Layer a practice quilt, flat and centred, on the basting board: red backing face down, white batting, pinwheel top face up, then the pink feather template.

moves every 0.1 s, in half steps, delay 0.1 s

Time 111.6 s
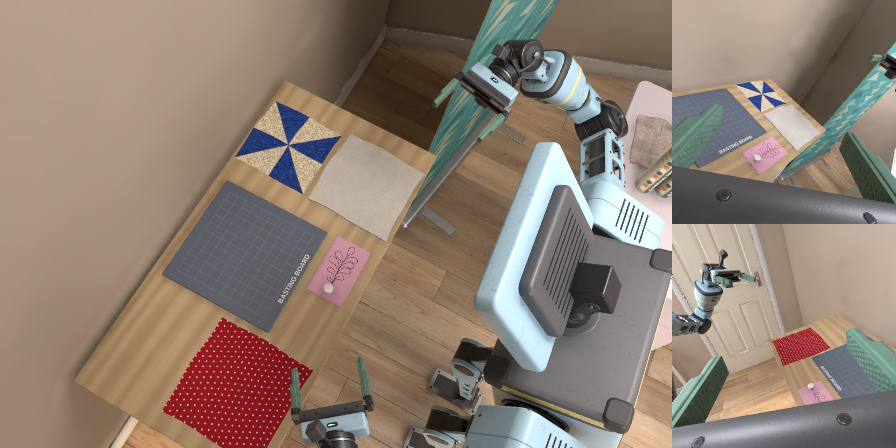C566 R586783434432513428427501569110e686818458 L520790306490523597596478515110e557835213

R496494502498500496500e497488493 L496494502499500498500e519468489
R496506502e496500495 L496506502e509486491
Re497504499 L498506501e502496495
Le497498499
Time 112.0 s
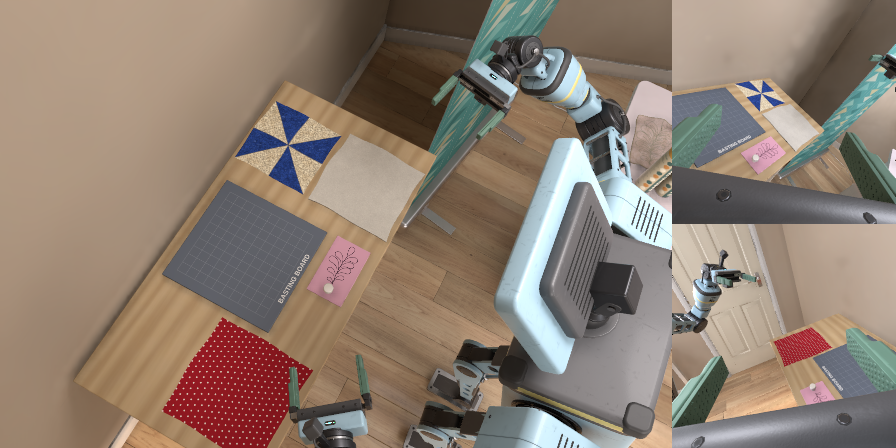C566 R585783434432514428427504569110e685817457 L519790307490524597596476515110e560831211

hold
hold
B502501500
B509506499
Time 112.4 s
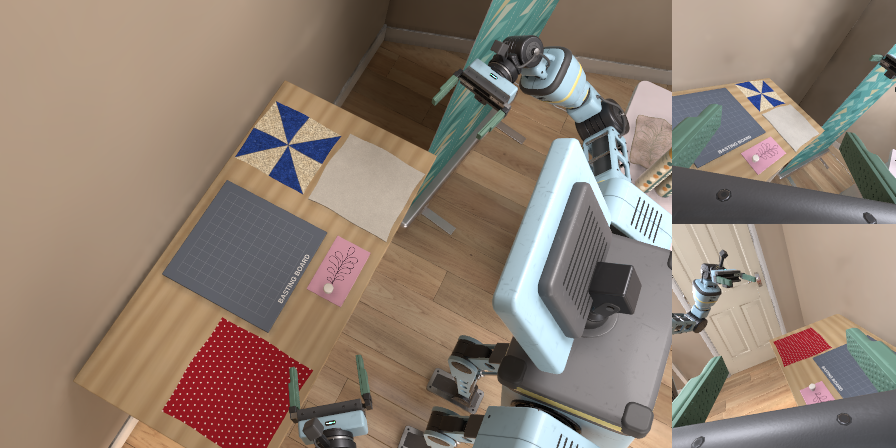C566 R586782434432514428427503569110e685817458 L519789307490524597596477516110e559831211

R497500499 B519512498
B529517497
L490504498499500498500 B538522497
B545527496
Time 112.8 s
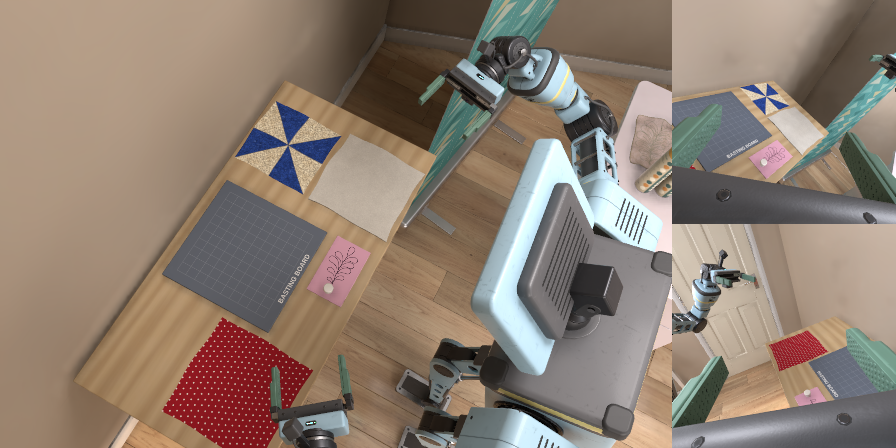C566 R573782433432514428428503569110e673817456 L505789306491524597596477515110e545831211

B550531495
L497500499 B553532495
B554533495
B554533495
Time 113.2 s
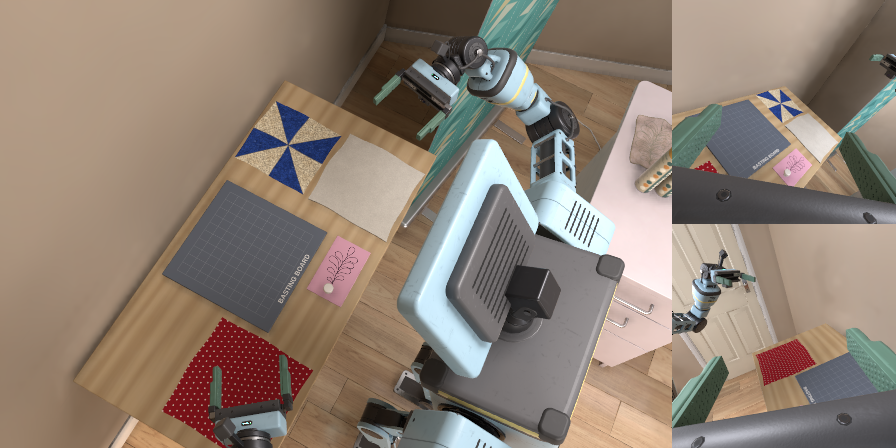C566 R547782432431514429429503570110e648817453 L478789306492524597596476514110e516831210

L501498502 B553532495
B549529495
B543526495
B536522496
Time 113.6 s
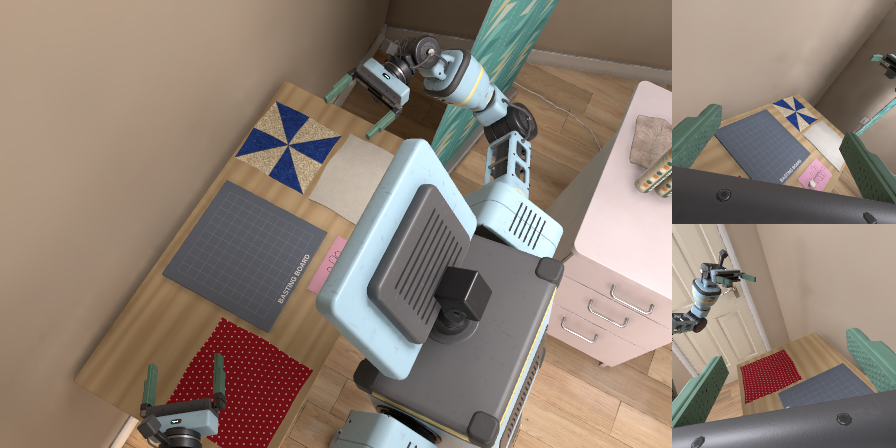C566 R523783431429514431430503572110e624817451 L451790307494524597596476512110e489831210

B528517498
B518511499
B508505499
hold
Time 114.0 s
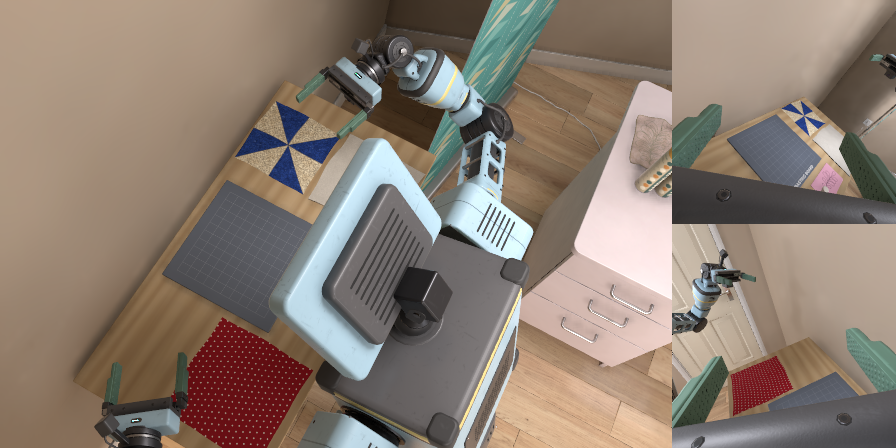C566 R513783431429514431430503572110e615817450 L441790307494524597596476511110e478831210

hold
hold
hold
hold
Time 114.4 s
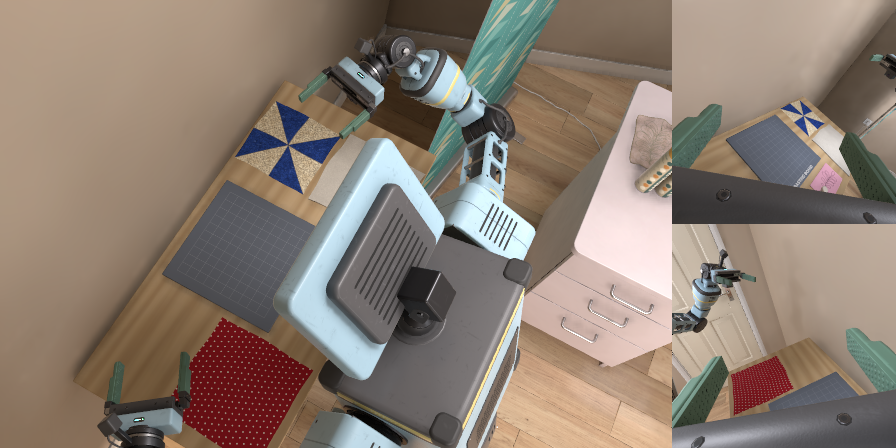C566 R514782431429514431431503572110e615817450 L442789307494524597597477511110e478831210

hold
hold
R496502497494500497460 L502504499499506494460
R490506494485502492460 L503510496497514486460
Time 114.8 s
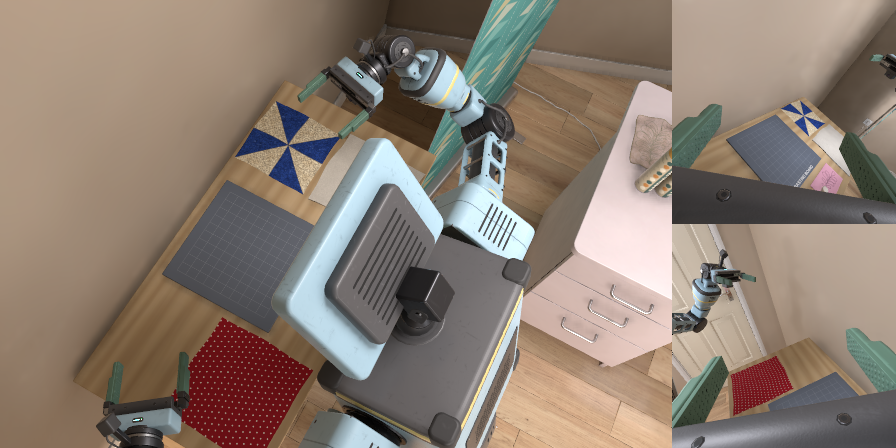C566 R514783431429513431431505572110e615817450 L442789307497524597596475510104e478831210

R481510490475504486460 L503518494495524478460
R475512486466504482500 L507522492495532469460
R468514483457504478500 L507526492495534455464
R465518480450506474460 L506526490495534444500
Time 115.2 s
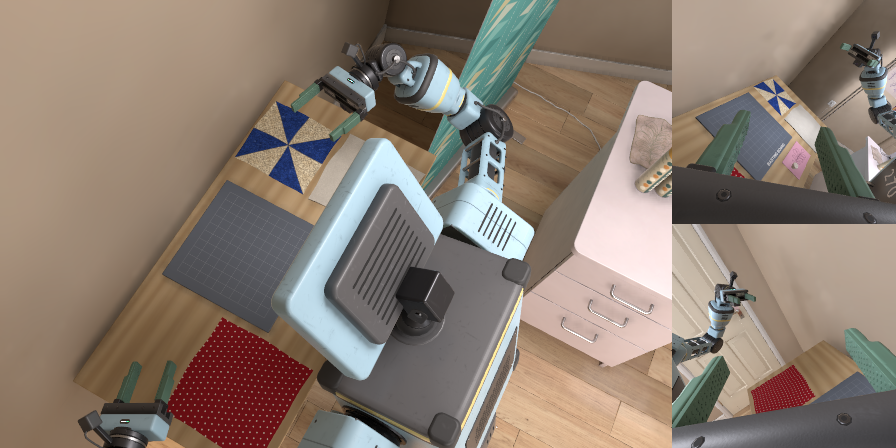C566 R509785428429505430435532569093e614819450 L443794305524525594587452491047e474830214

R459522478448512473460 L503526489494528437500
R455526479449514475461 L502524490492522434500
R453526479449516477500 L497522495492512432500
R453526479452518478500 L490520498489502431500
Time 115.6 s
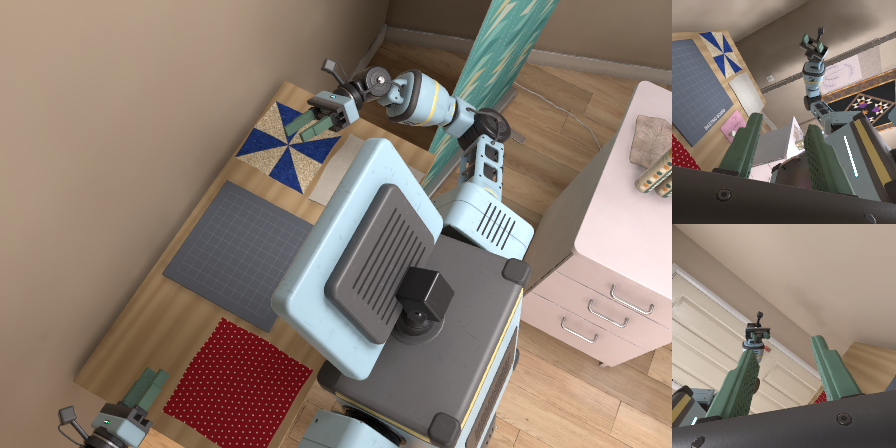C566 R499791423422493438451569554040e613822449 L444800304549510587551416482040e472832218

R455528479457520482500 L488522502487492432500
R454530481459524487500 L484524504483486434500
R455530483466528491500 L480526506482480435500
R458528484471528493500 L478528509481474438500
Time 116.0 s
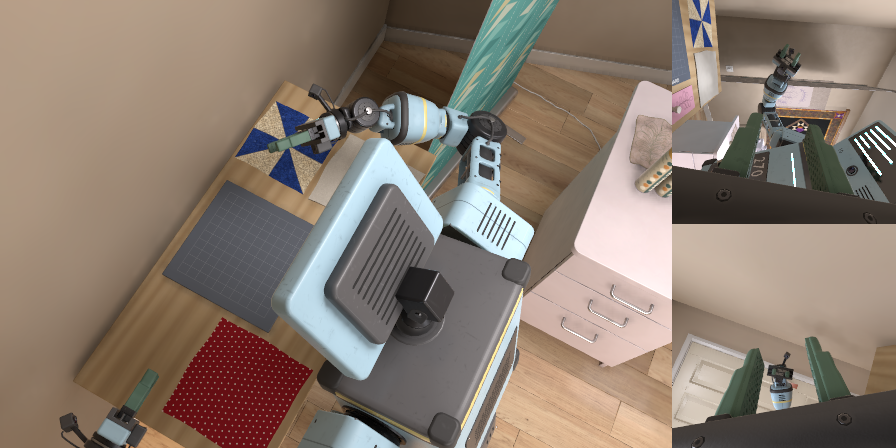C566 R488797419411485456468587536040e612823449 L440805304542497591503400495040e477833213

R463526486476528497500 L473534514478464446500e535486455
R466526486480530501500 L467538515476454454500e536470447
R466526486486532503500 L466538513477450465500e533456447
R466526486491532500500 L468538512478450471500
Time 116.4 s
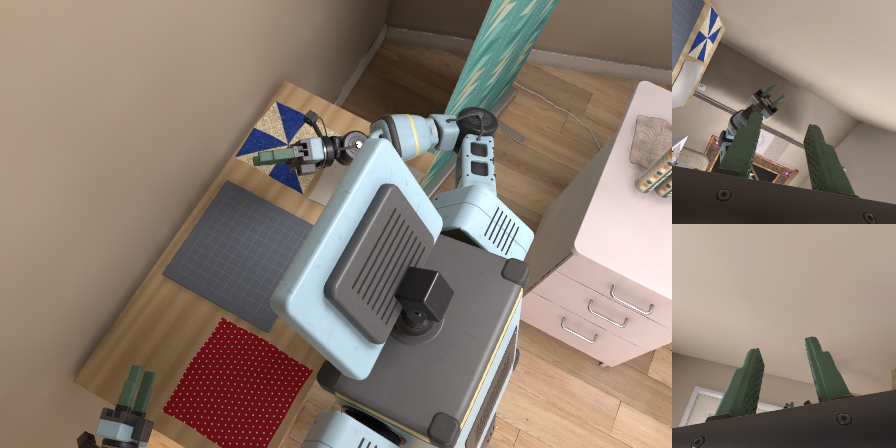C566 R480803415404480480475592529040e606822451 L433813307510503599466406506040e484827202

R467532484496532497500 L469540510480450479500
R465538480502532495500 L471540506483450484500
R465540476506530490500 L475538500485450490500
R467538476509528486500 L478532498489454497500
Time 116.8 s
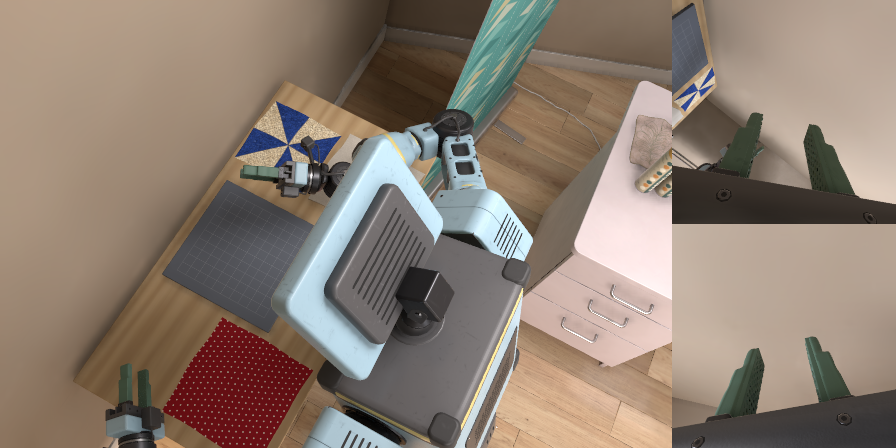C566 R473811411401484503485593534040e592827450 L427822309474516595452412502040e487809194

R476530481509522486500 L486522498492468502500
R484522486508514489500 L490518494493478504500
R487516489506510490500e467508493 L491516491493482504500e496480502
R489516488504510491500e469504489 L492518493491484505500e500508500
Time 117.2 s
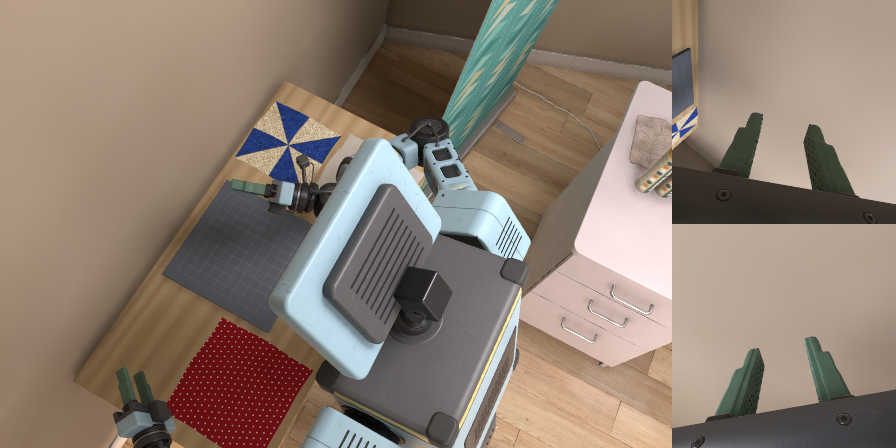C566 R468817407401492515499591541040e581832448 L425825308456520588454411497040e484796194

R489510488505510493500 L492524493489484506500
R484530482509514482500 L492544493482482505500
R475538470513518468500 L492540493474480511500
R474546459518516457500 L494540492467484515500
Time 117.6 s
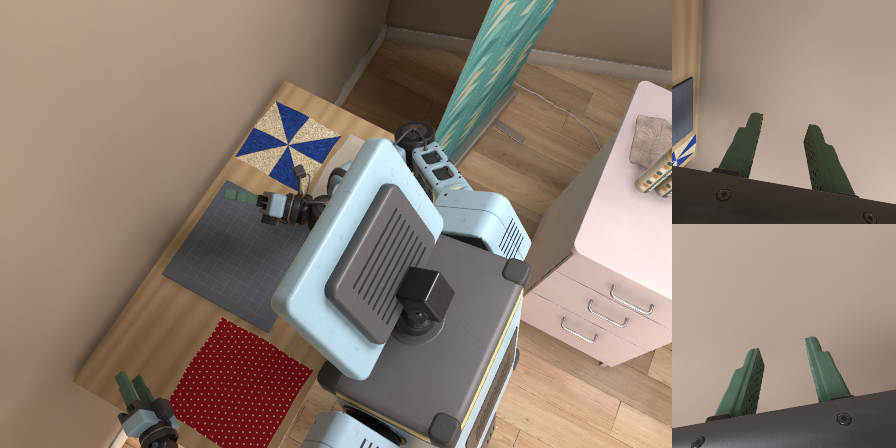C566 R465822403403505525516587546040e570833444 L423832307443527578459409502040e484801194

R476550454519514450500 L495540494464490514500
R478550453517510446500 L495536496462498509500
R480552454515504442500 L501534497457504504500
R485550454514500441500 L504534498454508504500
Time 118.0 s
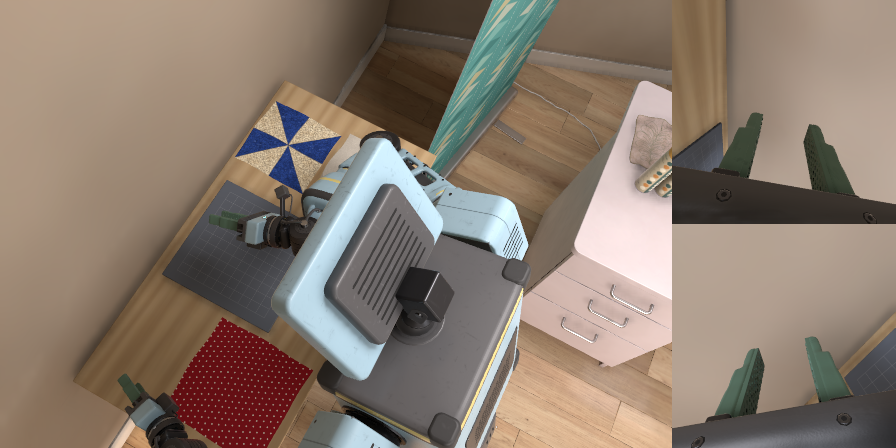C566 R460833393414538534551567554040e549831435 L422840305438544565466410528040e481806197

R487546455512496442500 L504536500455512501500
R489544454509492443500 L506536499453518497500
R492544455506488443500 L509536500452524494500
R495544455503484442500 L510538502452530491500
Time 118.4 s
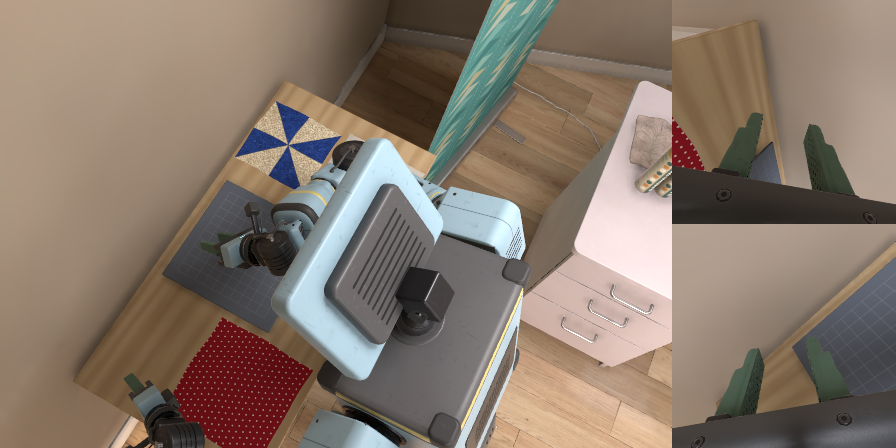C566 R457843382436569535571534562040e534826425 L424848305447566553470427561040e476811203

R495542453500480444500 L511538503453534488500
R496542454496478446500 L513538502454538486500
R498542454494476446500e461472460 L513538502455544483500
R500544453491472448500e463468460 L514538504458548481500
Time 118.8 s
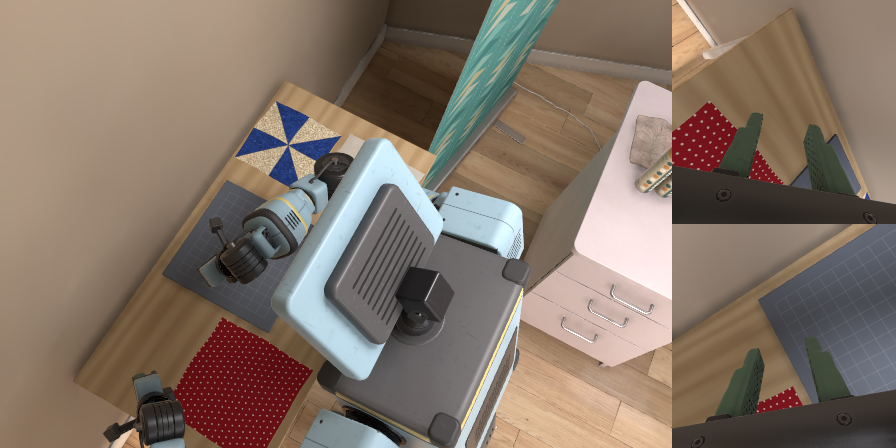C566 R456853372466591525568505573040e524822414 L426857306469587538486456589040e468816212

R501542454489470449500 L515538503459550478500
R504544455486470451500 L516540501461552478500
R504548455483468455500 L513540500463554477500
R504548455480468458500 L513538500464556474500
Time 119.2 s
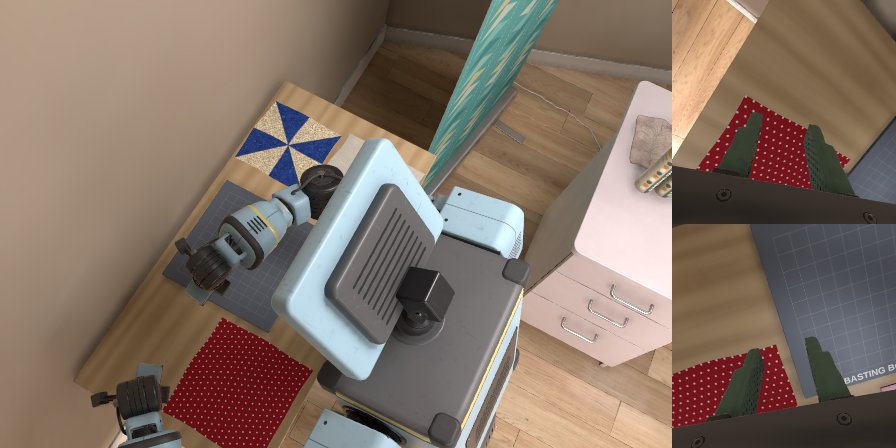C566 R457863362498599511548491588040e518819403 L429866306496599517519484597040e461820226

R504548455478468462500 L513538500466556470500
R505544461479470468500 L512534498470552473500
R501538468483474475500 L510528497475546477500
R501528477486482482500 L508522498481534481500e485496549
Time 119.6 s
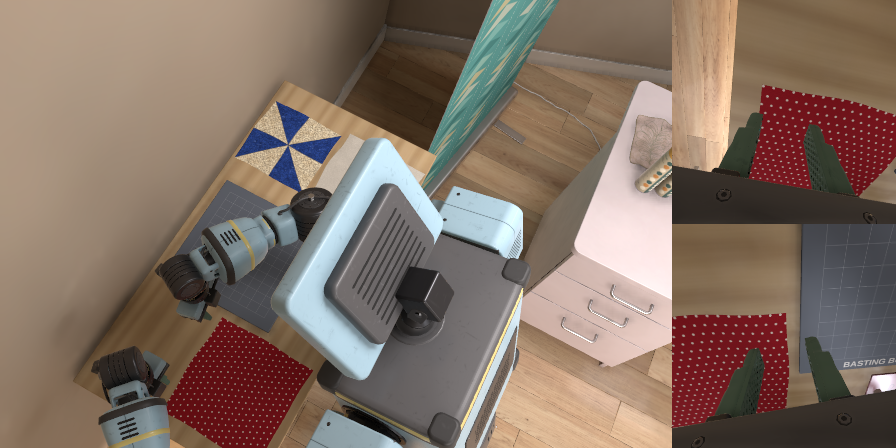C566 R458873353523597498525496597040e514820389 L432873306518598490554499584040e456822242

R502520483490488489500 L506516499486522487500e485484532
R502510490495494494500 L502508499493512495500e490486516
R501504497 L500502500499506498500
hold
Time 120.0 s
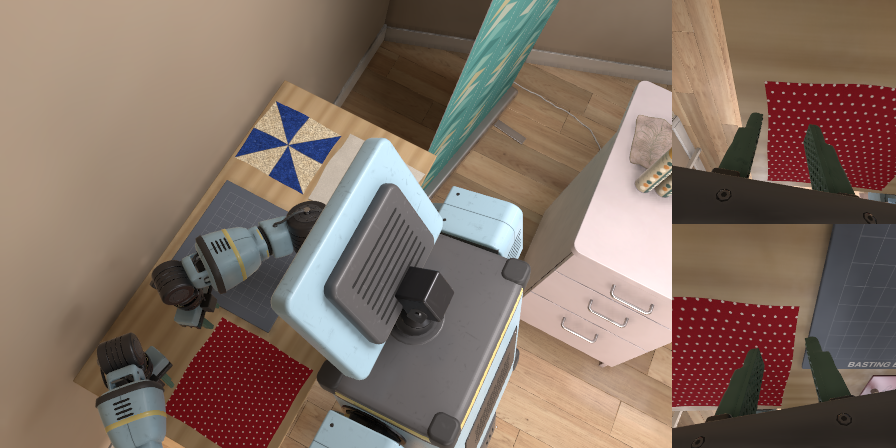C566 R458875351529596495519500598040e513820384 L433875306523596482563500577040e454820246

hold
R500502500 L500504500
R504514498 L504516495500498500500
R509530495500498500500 L510530493
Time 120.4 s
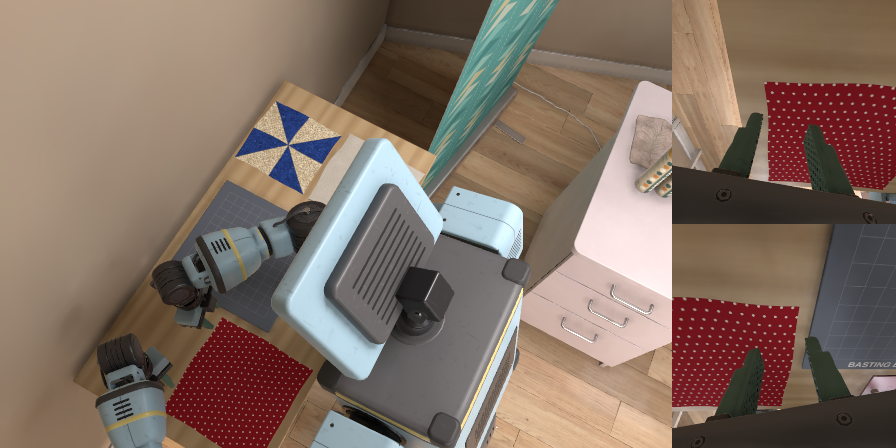C566 R458877351529596495519500598040e513821384 L433877306523596482563500578040e454821246

R515548494 L517548489498498501500
R519558492498498501500 L519560485
R520562492 L519562485500498500500
R519556492500498500500 L516556487
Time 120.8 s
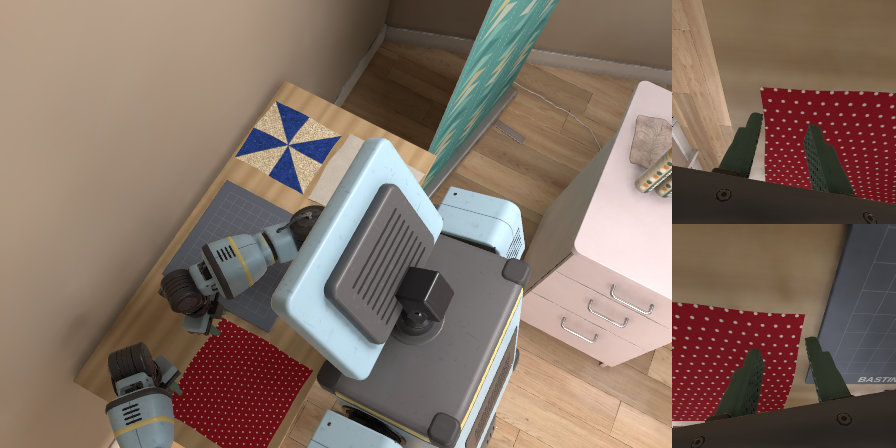C566 R462889349529596494518501598040e516828384 L437889303523596481562500579040e456826243

R513546495 L511546492500498500500
R505532497 L507534496
R502522499 L504522498
R502516499 L504520498
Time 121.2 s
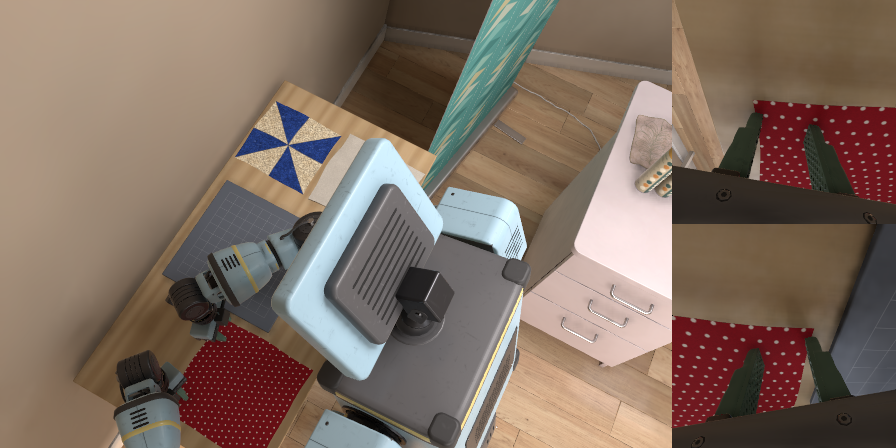C566 R464896348529596495517500599040e517831382 L438895302523596482561500579040e458828243

hold
hold
hold
R499510498499500498490 L504514498499500498490
R498508496497500499490 L505510502499500498490
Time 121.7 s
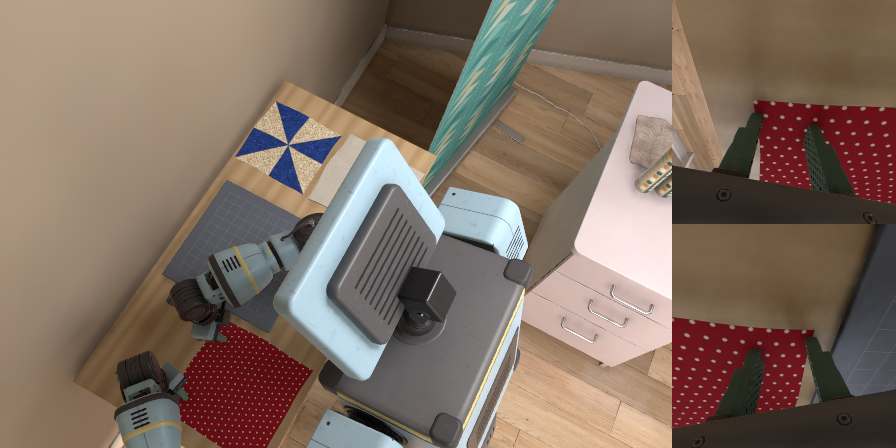C566 R464896348529596495517500599036e517831382 L438895302523596482561500579039e458828243

R496508493498500501490 L505510504499500498490
R496508493500502500490 L505508504500500500490
R495508491500502500490 L506508508500500500490
R495508494500500500490 L503510505500500500490
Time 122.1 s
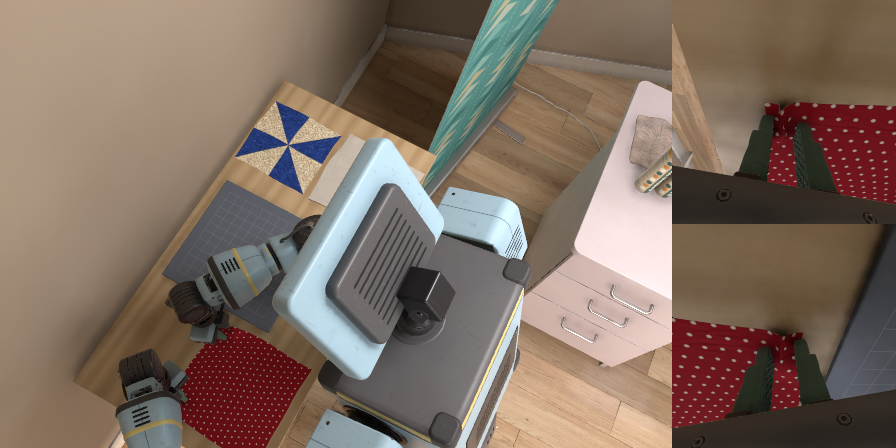C566 R463896347528596495517500598017e517830380 L440895303523596482561500579019e458829244

R497508495497500499492 L503508505500500500490
R500508500499500498494 L500508500499500498495
R501508502500500500500 L500508500499500498500
R500508504
